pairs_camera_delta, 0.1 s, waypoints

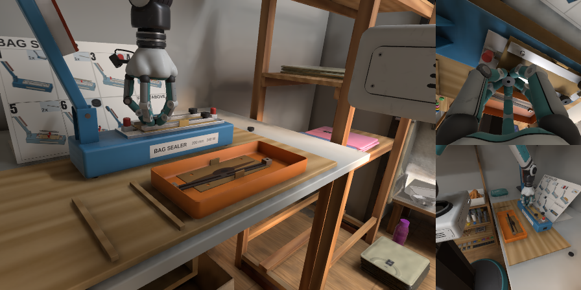R -145 -60 599, -6 94 33, 97 -2 23, 19, tips 0 -17 145, 17 -6 145, 10 14 146, -11 14 145, -16 -5 146. Base. Camera 264, 6 -94 -33

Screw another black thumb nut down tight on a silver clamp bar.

position x=+0 y=+0 z=+0 rotation rx=-0.7 ry=+14.7 rz=+5.1 grip=-14 thumb thumb_x=+0 thumb_y=+1 thumb_z=-1 index index_x=-3 index_y=+0 index_z=-1 middle middle_x=-2 middle_y=-3 middle_z=-1 ring ring_x=+2 ring_y=-2 ring_z=-1 little little_x=+2 little_y=+0 little_z=-1 | base forward=+0 left=+0 turn_left=+0.0
